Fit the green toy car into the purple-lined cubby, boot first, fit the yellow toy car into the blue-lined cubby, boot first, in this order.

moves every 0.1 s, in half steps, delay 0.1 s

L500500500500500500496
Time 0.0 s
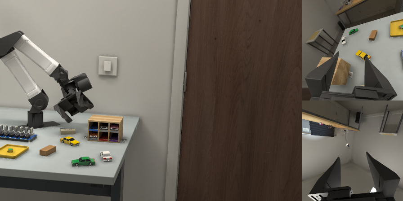C512 R321594536568521430562533571075 L430597652534542416422563500075

L499498494505508496500
L497496484512520488500
L493492468524538471500
L488490452534556455496
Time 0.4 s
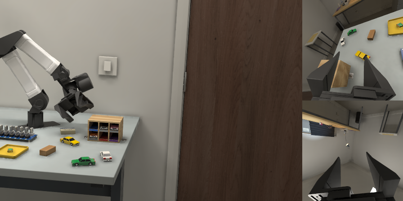C512 R321594536568521430562533571075 L429597649528545415428568512071

L487492444539570443500
L488498443539576439500
L492504446538578435500
L496506451535580434495
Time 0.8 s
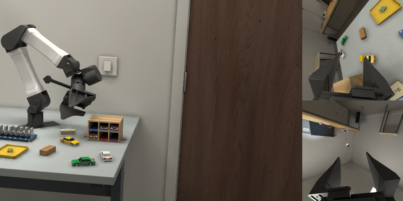C512 R321594536568521430562533571075 L427596639509558419474580555067

L500508453533582435500
L505512455531582436500
L510514455531584436500
L514514456530586437496
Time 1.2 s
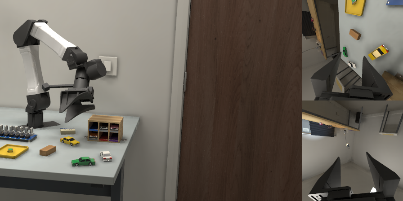C512 R321594536568521430562533571075 L427598630496573432540564566062

L520514455529586440500
L524514453527588441500
L525516450527588445500
L527518445528588447497
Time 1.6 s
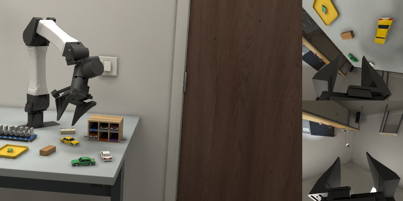C512 R321594536568521430562533571075 L431601622493585448588529537058

L530518441529590449500
L530520441528590451500
L528522442529590455500
L524524440531590458495
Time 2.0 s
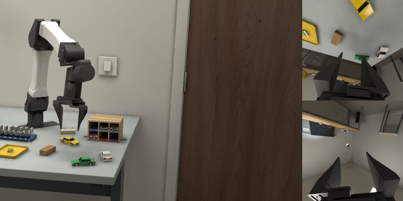C512 R321594536568521430562533571075 L437604611498594467598496483055

L520526435533590462500
L518528431534590464500
L515528429535590466500
L511530426536590469500
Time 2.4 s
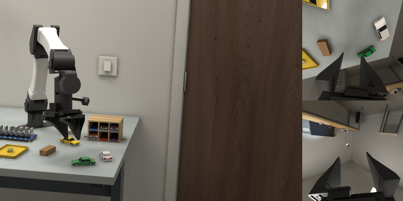C512 R321594536568521430562533571075 L441609599508599486570484431050

L505530427538586473500
L499532434537580476500
L495528449531566481500
L494522465523546487500
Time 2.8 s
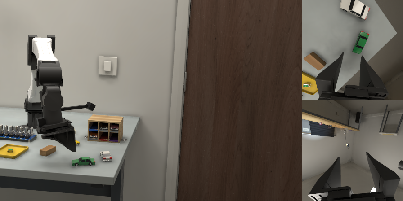C512 R321594536568521430562533571075 L441614587520598500525495403050

L497512479514526493500
hold
L499506494505506497500
L498506496504504498500
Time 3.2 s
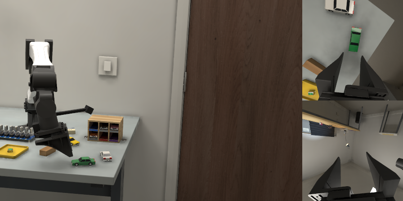C512 R321594536568521430562533571075 L441614585523597503515499401050

hold
L506516499502498499500
L515530499502490499500
L516544501504488498500
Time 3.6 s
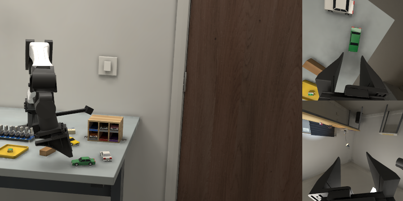C512 R321594536568521430562533571075 L442616585523597503516500401050

L516552506505490497500
L515546508
L512536507
L509526509504498500500
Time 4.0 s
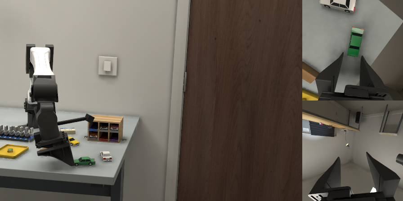C512 R321594536568521430562533571075 L443623585524597505520500402050

hold
L506516508504500500460
L506516508504498500460
L505516506504498500460
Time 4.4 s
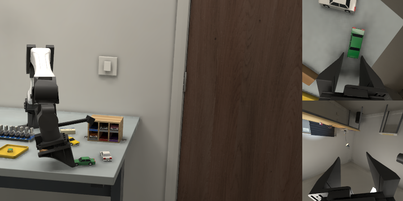C512 R321594536568521430562533571075 L443623586524597506520501402029

L505516506504500500471
hold
hold
L509472505499500498500
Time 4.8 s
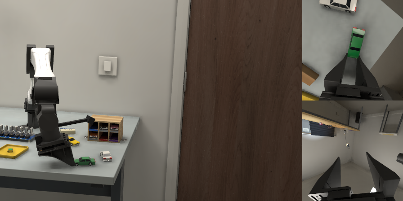C512 R321594536568521430562533571075 L443623586524597506520501402029

L512434507496496495500
L517418527492474497500
L522418547488446499500
L528436577487422500500
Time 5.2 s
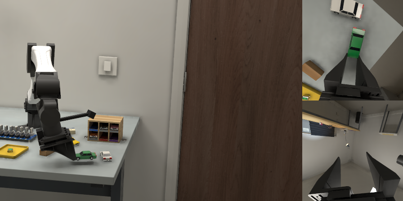C512 R321594536568521430562533571075 L445616591522597510534502406029

L531456601491408500500
L531468611493400499500
L529476615497398499500
L522482611500400500500
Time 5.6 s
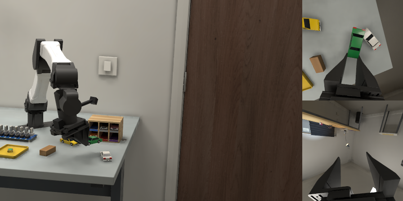C512 R321594536568521430562533571075 L451611610514598517582498443029

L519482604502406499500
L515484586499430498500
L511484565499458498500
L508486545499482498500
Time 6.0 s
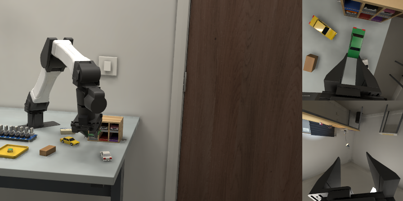C512 R321594536568521430562533571075 L454611626505597523599498486029

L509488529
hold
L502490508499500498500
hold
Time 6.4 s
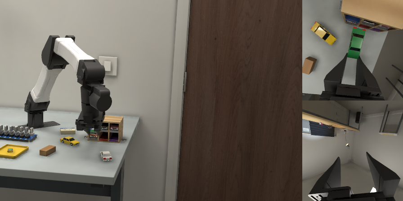C512 R321594536568521430562533571075 L455611629504597523599499488029

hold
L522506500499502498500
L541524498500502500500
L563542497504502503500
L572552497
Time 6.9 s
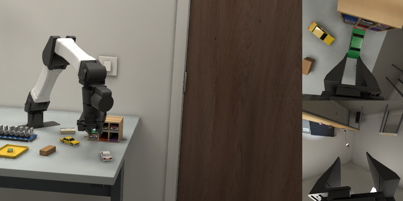C512 R321594536568521430562533571075 L459613629504597523599499488029

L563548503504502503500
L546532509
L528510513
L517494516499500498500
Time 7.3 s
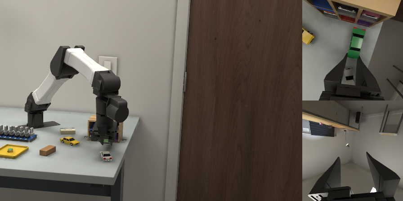C512 R321594536568521430562533571075 L469620629503597523599500487029

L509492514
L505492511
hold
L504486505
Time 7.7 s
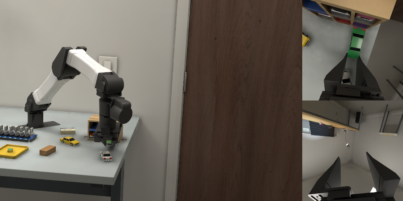C512 R321594536568521430562533571075 L470620630502597523599501487029

hold
L504486509500500500500
L502486514
L502484519
L505486524499502498500
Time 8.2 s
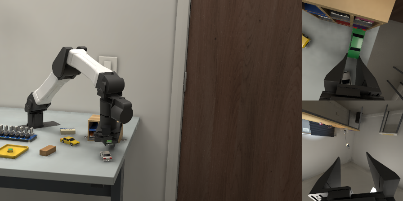C512 R321594536568521430562533571075 L470620632501597524599502488029

L507486534
L510486544
L508486549
L509488551
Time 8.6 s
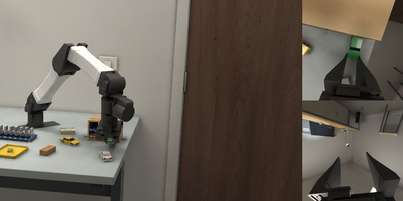C512 R321594536568521430562533571075 L470620639501597524599502487029

L508490549
L510490548
L507490539
L507488528
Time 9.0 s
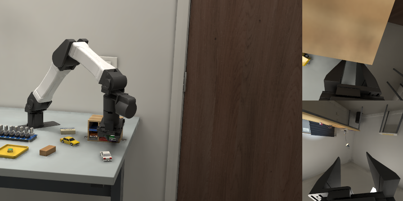C512 R321594536568521430562533571075 L471620646501597523599502487029

L506488517
hold
hold
L503492507501500497510
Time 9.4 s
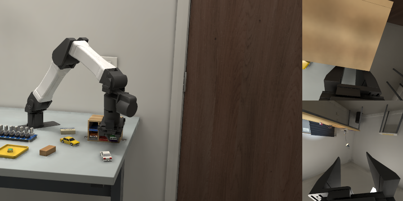C512 R321594536568521430562533571075 L471620647501597523599502487029

L504492503503500496500
L500496491516502497500
L499498480530502497500
L500500476533504495500
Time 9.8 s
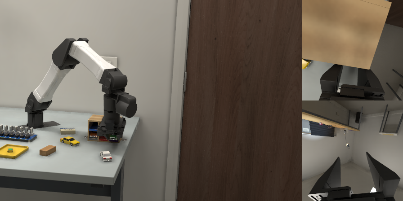C512 R321594536568521430562533571075 L471619646502595531599502486039

L499504479527504496476
L497504490517502498500
L499504498
L501498511
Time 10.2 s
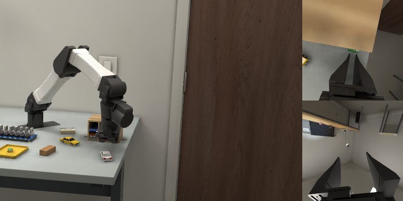C512 R321594536568521430562533571075 L471619644504591541599502485015

L503494521502500499500
L503494530
L504490531
L508486525
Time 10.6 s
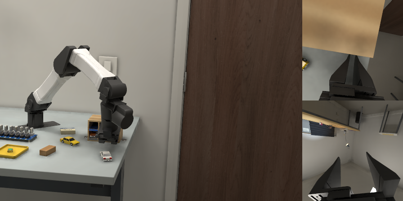C512 R321594536568521430562533571075 L471620647503591542599504485015

L509486518
hold
hold
L503490507
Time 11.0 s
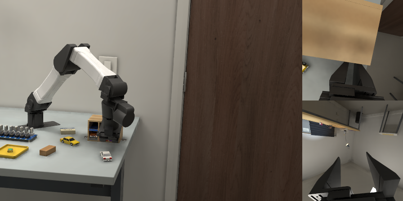C512 R321594536568521430562533571075 L472620649504591541599502486015

hold
L504490503
L499496485500500500500
L490500465500496500508
L468496457493476495500
L439494461485454492510
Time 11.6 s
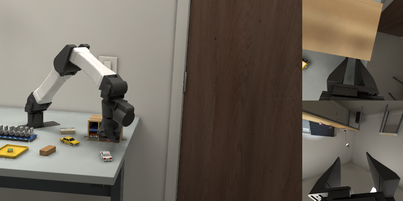C512 R321594536569521430562533571075 L470619645503592540600500491023

L419492470480436492500
L408486475478424491510
L404480475480416490500
L405478472480416492509
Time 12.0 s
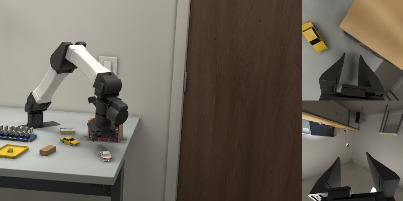C512 R321594536569521430562533571075 L454618640492595529593497537041

L412480473484422494500
L424482476488434499500
L445486482491452500500
L465490488494468501500
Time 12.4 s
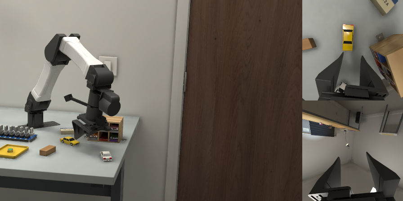C512 R321594536568521430562533571075 L440616636483597516568500573050

hold
L491494495
hold
hold
L496516497500498500500
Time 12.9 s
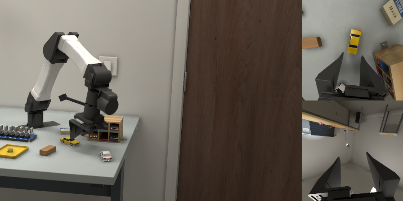C512 R321594536568521430562533571075 L438616636482597514564501577050

L494536496501498502500
L493544499
L492544502
L490538503
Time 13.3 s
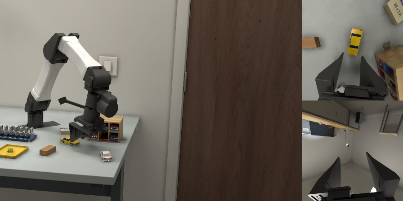C512 R321594536568521430562533571075 L438620636482597514563501577050

L490530503
hold
L493512499
L493512499502498504460
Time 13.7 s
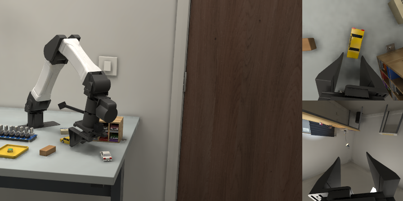C512 R321594536568521430562533571075 L438623636482597514563501577050

L493512499502498504460
L494512501502500504463
hold
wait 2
L498478496500498500500
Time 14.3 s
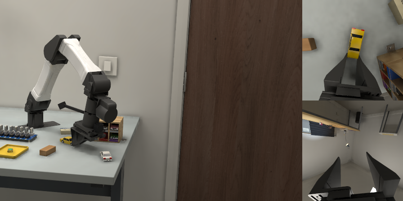C512 R321594536568521430562533571075 L437623636482597514563501578029

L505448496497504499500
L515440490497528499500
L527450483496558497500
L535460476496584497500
